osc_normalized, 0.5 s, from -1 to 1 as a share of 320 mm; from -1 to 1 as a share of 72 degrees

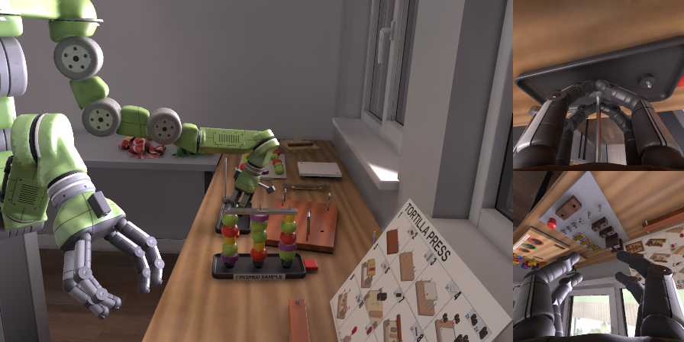R 425 -482 246, 57 -36 -74, 54 84 1, 53, tips 18 -35 146, 18 34 146, -18 34 146, -18 -34 146. L 495 350 33, -35 8 -93, -23 -97 1, 0, tips 21 2 143, 18 -9 146, -18 -4 144, -18 6 143. Base. Camera 620 -1003 585, -4 96 -29, 100 5 2

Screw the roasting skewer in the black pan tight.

[0.000, 0.000, 0.000, 0.000, 0.000, 0.000, 0.15, 0.000, 0.000, 0.000, 0.000, 0.000, 0.000, 0.000, 0.000, 0.000, 0.000, 0.000, 0.000, 0.000, 0.000, 0.003, 0.000, 0.000, 0.000, 0.45, -0.001, 0.148, 0.063, 0.000, -0.181, 0.102, 0.000, -0.175, 0.098, 0.000, 0.173, 0.100, 0.000, 0.000, 0.000]
